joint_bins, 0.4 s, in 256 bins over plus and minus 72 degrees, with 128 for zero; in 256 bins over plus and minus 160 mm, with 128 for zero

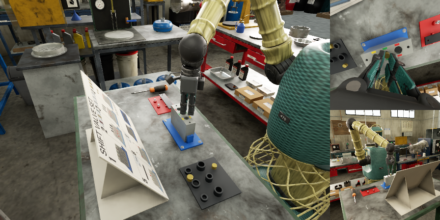R joints 154 13 32 111 -29 -57 71, 636 -48 123, -1 0 -100, -47 -89 0, 13. Torso joints 480. Camera 876 511 554, -21 -78 -59, -97 26 1

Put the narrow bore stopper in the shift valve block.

128 128 128 128 128 129 128 22 128
